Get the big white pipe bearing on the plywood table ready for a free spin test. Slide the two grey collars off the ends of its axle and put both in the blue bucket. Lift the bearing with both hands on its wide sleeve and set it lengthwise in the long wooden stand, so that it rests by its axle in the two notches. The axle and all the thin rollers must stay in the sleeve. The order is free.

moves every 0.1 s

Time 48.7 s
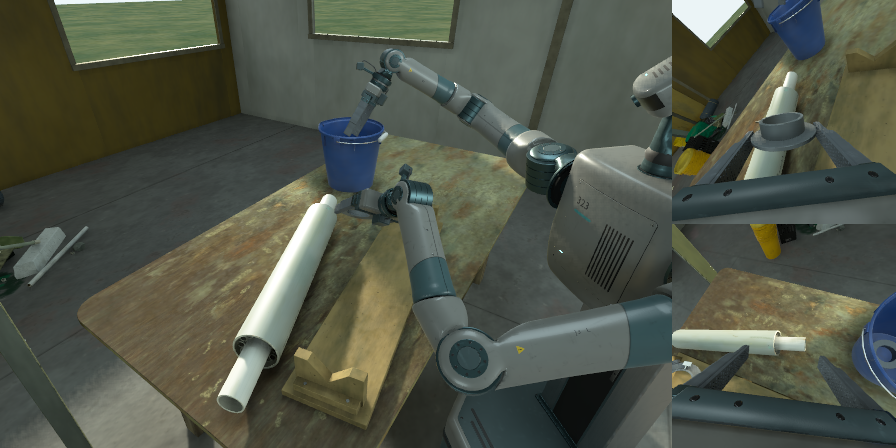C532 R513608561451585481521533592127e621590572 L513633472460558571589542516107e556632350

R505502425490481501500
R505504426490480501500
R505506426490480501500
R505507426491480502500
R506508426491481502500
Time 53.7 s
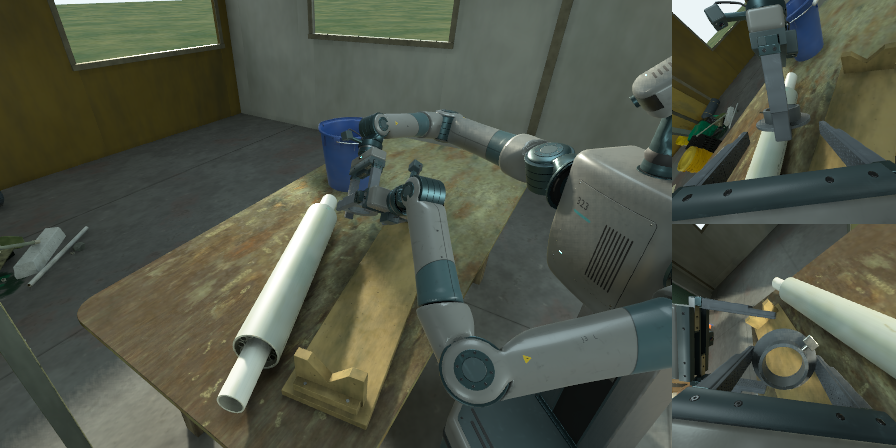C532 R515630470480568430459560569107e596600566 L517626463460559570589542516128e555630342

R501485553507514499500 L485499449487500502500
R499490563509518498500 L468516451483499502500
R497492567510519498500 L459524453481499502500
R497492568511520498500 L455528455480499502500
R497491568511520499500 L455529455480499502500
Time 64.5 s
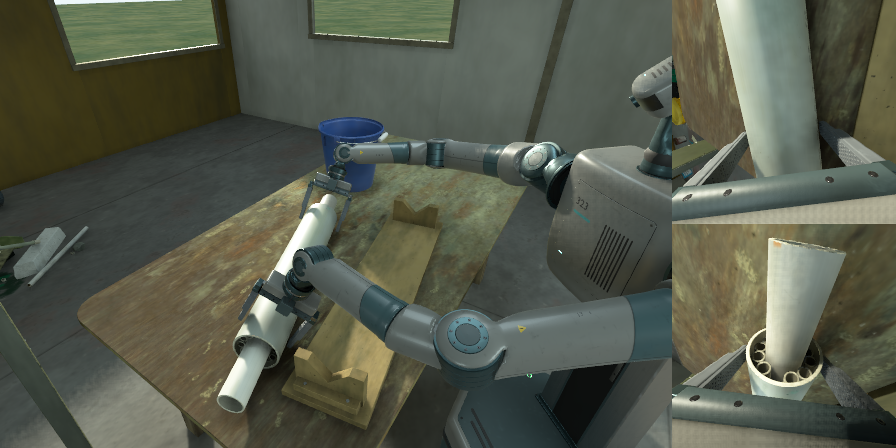C532 R483680533466583455594527479127e592623561 L455680411452587511585550481128e552620347

hold
hold
R501498500
R500498500500500500460 L501499500500500500460
R501498500500500500460 L501499500500500500460
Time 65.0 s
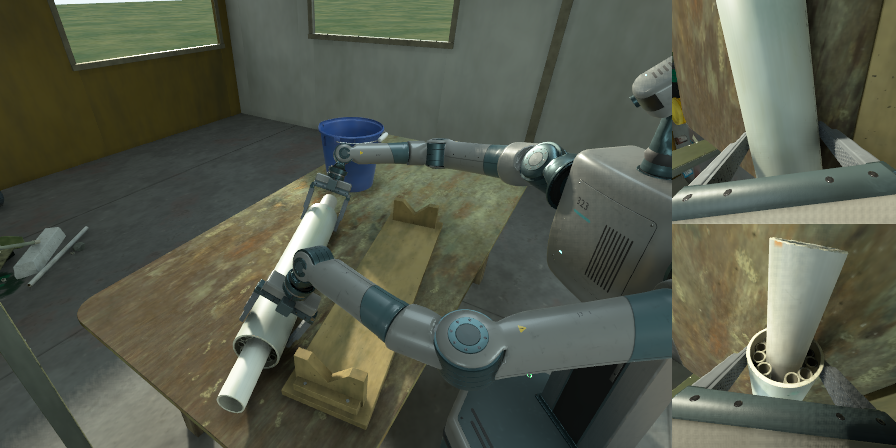C532 R483680533466583455594527479114e592623561 L455680411452587511585550481114e552620347

R502499499500500500460 L502499500500500500460
R502499499500500501490 L502499499500500500490
R502497499500500500490 L502497499500500500490
R505489498500500500490 L503489499500500500490
R509478498500501500500 L504478500500501500500
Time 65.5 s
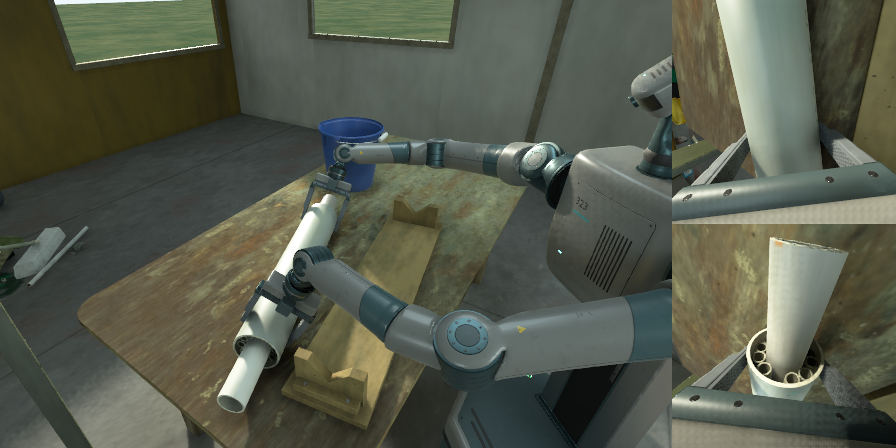C532 R484680533466583455594527479114e592623561 L455680411452587511585549480114e552620347

R514463497500502501500 L505463500500502500500
R516448497500502502500 L506448500
R519441497500502502500 L509439500500502502500
R521439498499502502500 L512436500501503501500
R526445497499503502500 L515441500500503501500e497478495
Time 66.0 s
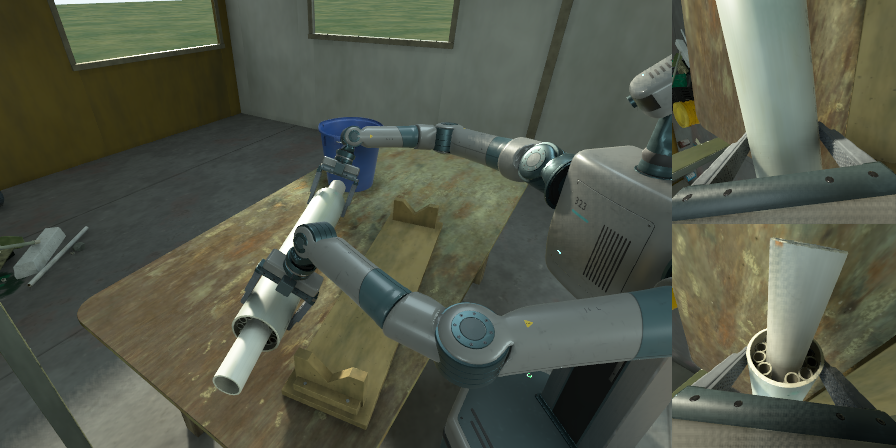C532 R491662532465583457593526475114e600611566 L457662411453587513584549477114e551612342

R533451496499503502500 L520448500501504501500e499484488
R543462494499503502500 L529461498501504501500e500491482
R550471493500503502500 L536471497501504501500e502497477
R556481492500503501500 L542481497501504501500e503501475
R559487493500503501500 L545488497501504501500e504505475
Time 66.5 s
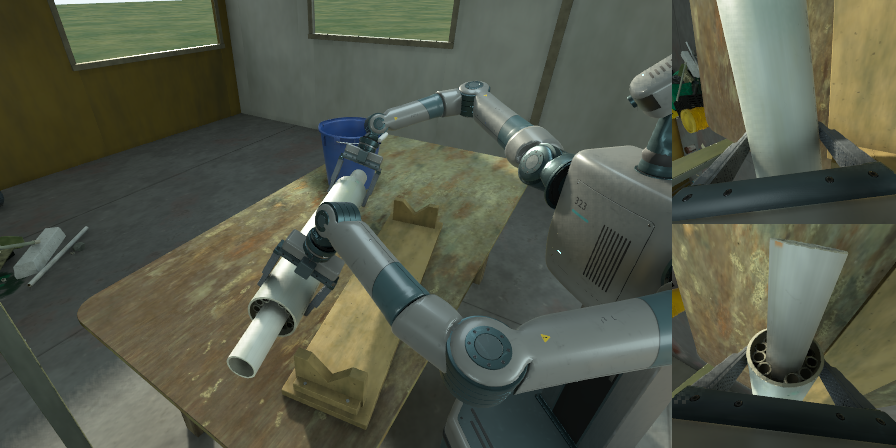C532 R508652529462583458592528471114e617579570 L468651410453587515583549473114e551609333

R560491493500503500500 L545492498501504501500e504504477
R560492493500503500500 L546492498500504500500e505504478
R560493493500503500500 L546493497500504500500e505505480
R559494492500503500500 L546494497500504501500e505506482
R558496492500503500500 L546496497501504501500e506508481
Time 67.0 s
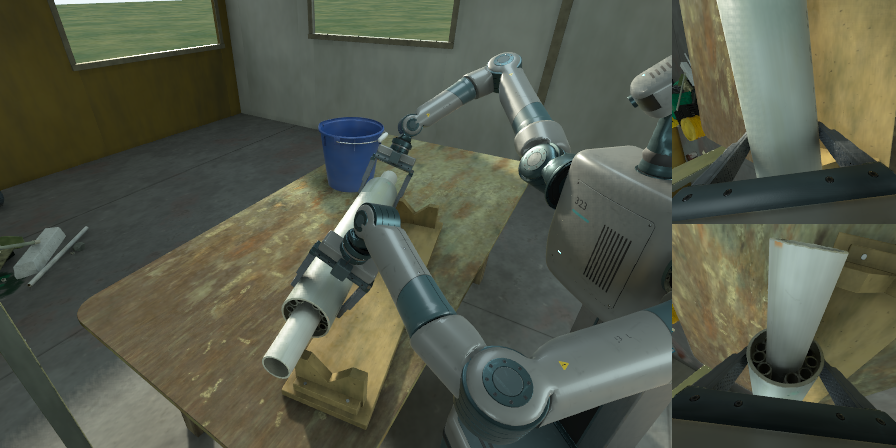C532 R533652526459582461590528466114e637558566 L488652410454587517581549469114e554612322

R557498492500503500500 L545497497501504501500e506507482
R555501493500503500500 L543499497e505506486
R551502493 L541500497501503501500e505507487
R543502494500502499500 L535500498501503501500e504506491
R534500495 L528499498e503505494
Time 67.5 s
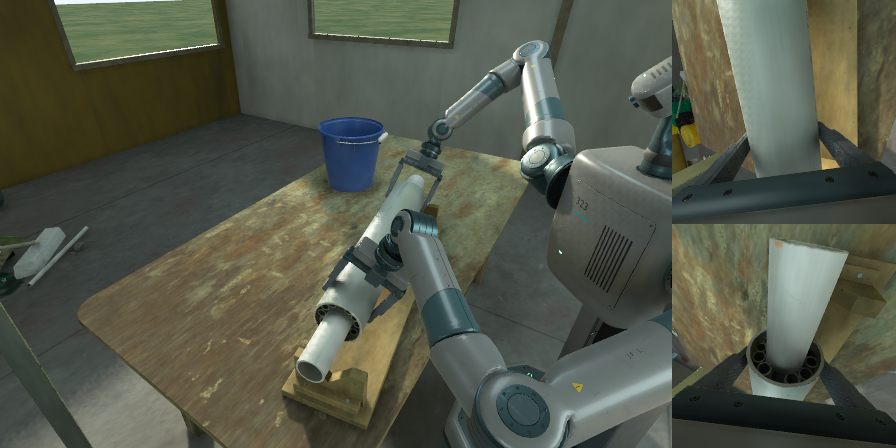C532 R557655523457582463588528462114e654549560 L506655408455587519580549465114e556616315

R522498497 L517496499501502501500e502503496
L509494499e501501498
R504496500499500500500 Le500499500
R502495500
hold
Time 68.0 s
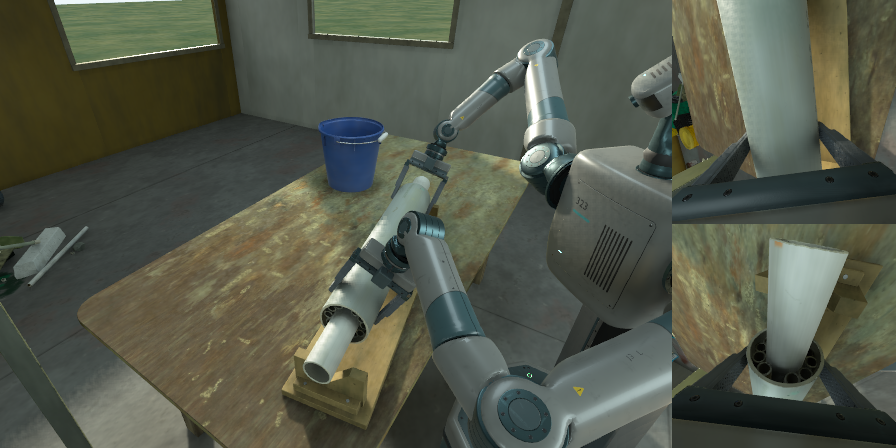C532 R561656523458583463588527461114e657548559 L509656409456587520580549465114e557617314

hold
hold
L503492499501501502500
R503494500 L503491499
hold
L503491498502502503500
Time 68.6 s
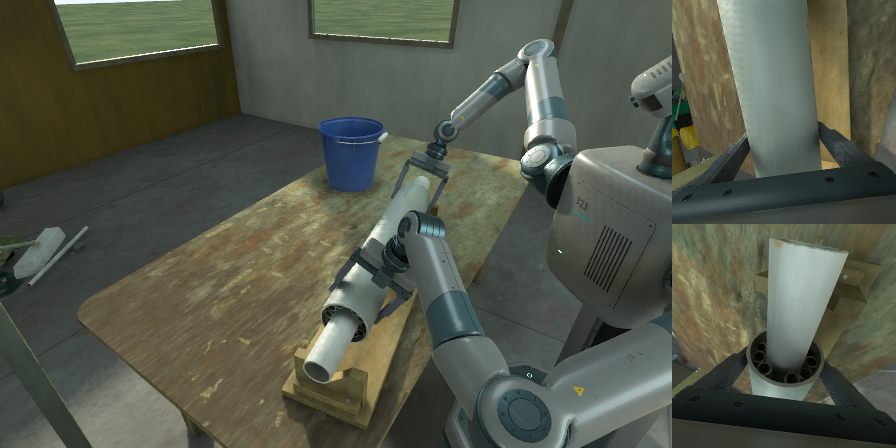C532 R561656523457582463588528461114e658548559 L509655409455587520580549465114e557617314

L503492498
hold
L502493498501501502500
R503498500 L502496499
R503504501 L502502499
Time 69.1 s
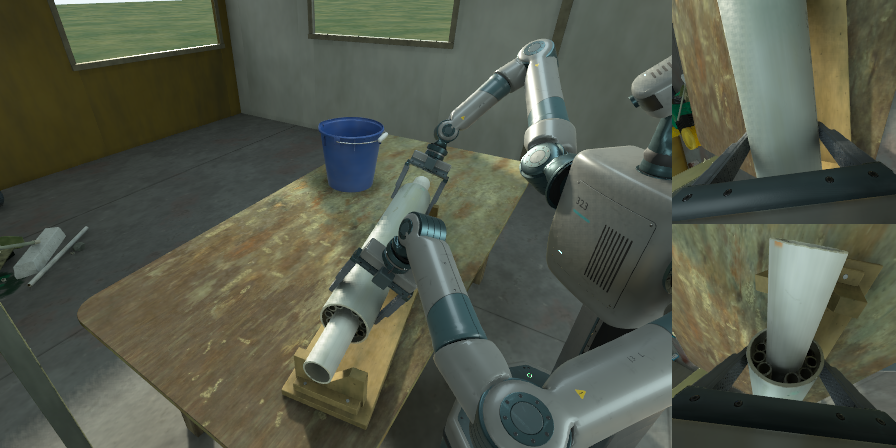C532 R561656523457582463588528461114e657548559 L509655408455587521579549465114e557617314

R503510500 L503508499
R503514500 L503512499
R503514500 L503513498
R503515500 L503513499
R503514500 L503512499
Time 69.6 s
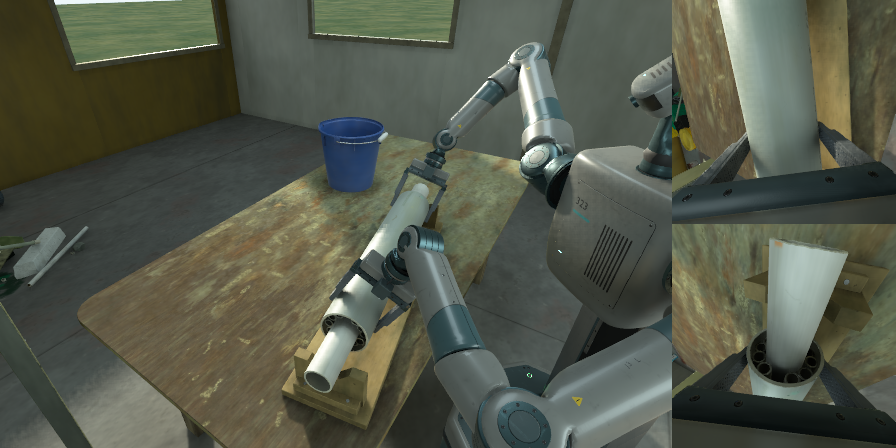C532 R561664523457582463588528461114e652551562 L509663409455587521579550465114e559622313

R503513500 L503512499
R503510500 L503508498
R503503500 L503502498
hold
hold
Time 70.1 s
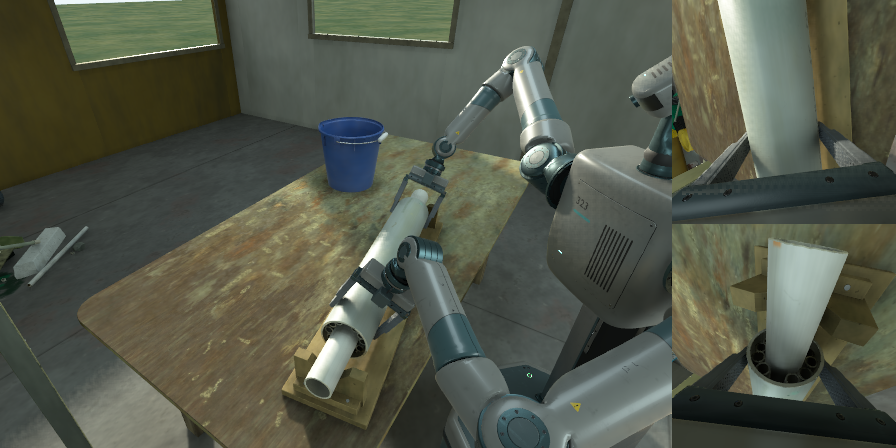C532 R561670523457582463588528461114e649554563 L509669409454586521579550465114e559625313

R502500499500500499514 L501501499499500500514
hold
hold
hold
R504495501 L504496498
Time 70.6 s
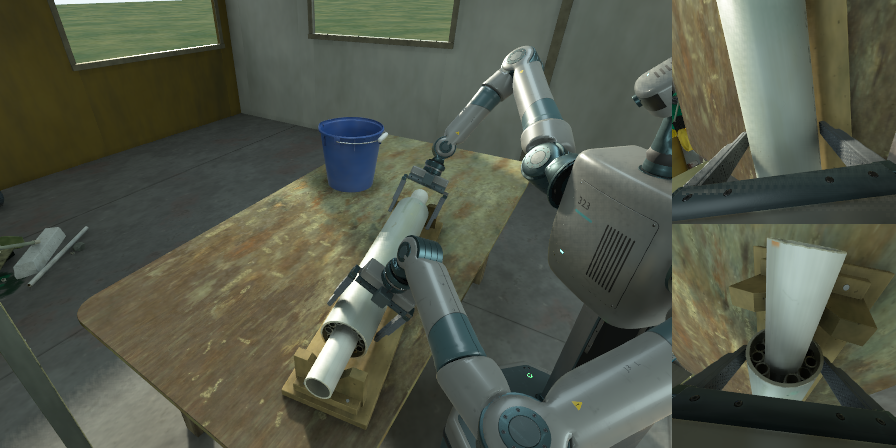C532 R561670523457583463588528461128e648554564 L509669409454587520579550464128e559625314

R509484506 L510484495
R516470512e541498491 L517469492
R522458516 L523456489
R523450518 L525448488
R521445516 L522443489
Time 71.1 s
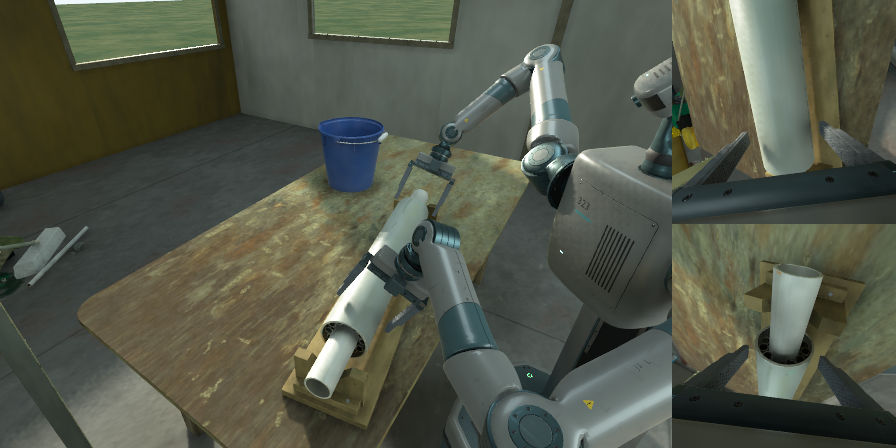C532 R567657528457583463588528461128e665551559 L516656406454586521579550465128e559618310

R516446512 L517446492
R511454507 L511454495
R506467504 L507467497
R503481501 L503482499
L501492499
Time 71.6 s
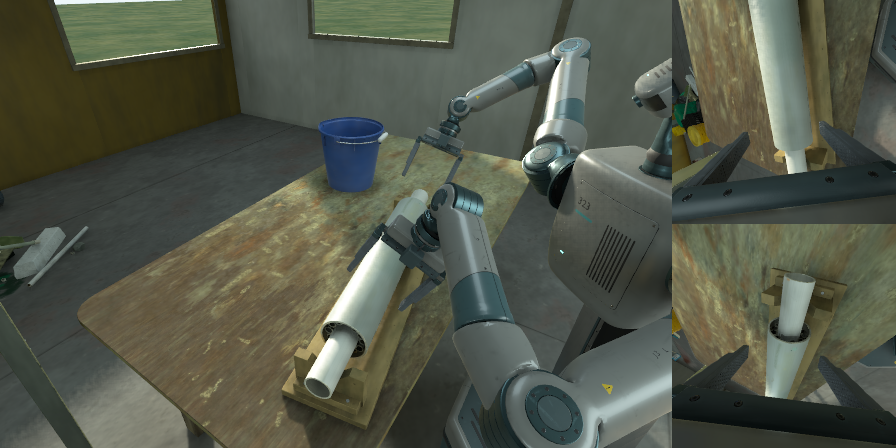C532 R572640532458583463588527461128e677547551 L521638404454587520579550464128e557606310

hold
hold
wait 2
R500499500
R499500500e499506504 L501500500
Re500506504
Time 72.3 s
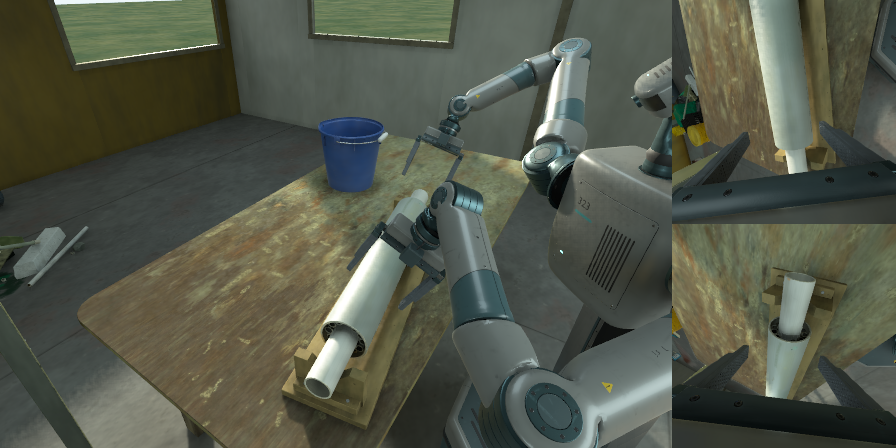C532 R572639532458583463588527461128e677547552 L521637404454587520579550464128e557606310

L501500500
hold
hold
hold
hold
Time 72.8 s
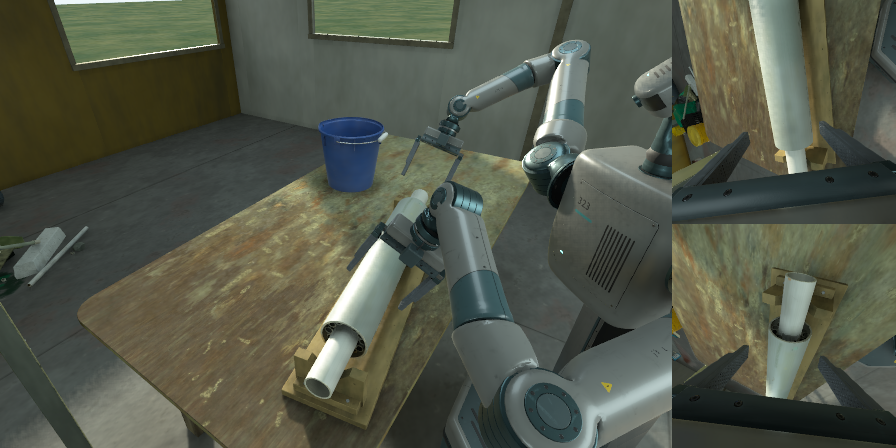C532 R571640532458583463588527461128e677548552 L520638404454587520579550464128e557606310

hold
hold
hold
hold
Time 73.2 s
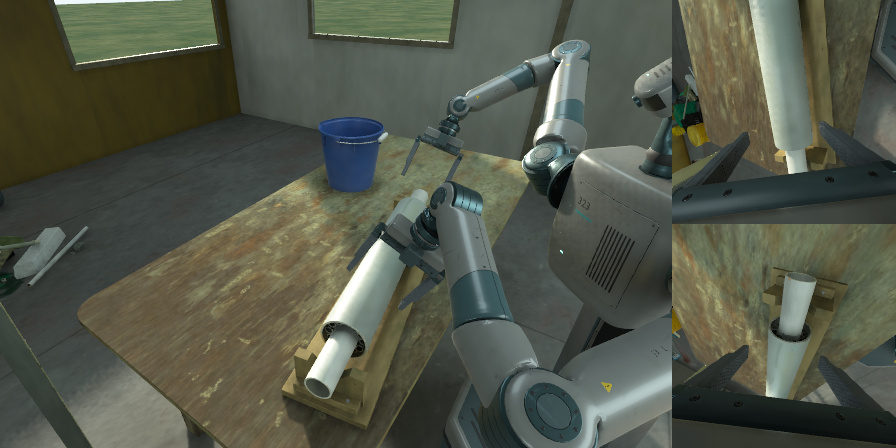C532 R571640532458583463588527461128e677548552 L520638404454587520579550464128e557606310

hold
hold
hold
L501499499
done
